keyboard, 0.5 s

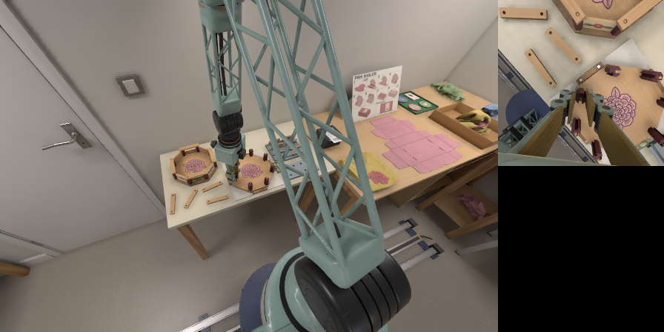R -73 732 524, 0 100 0, 40 0 91, 21. Camera 807, 0 78 63, 100 0 0

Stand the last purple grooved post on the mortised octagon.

> f4 x20
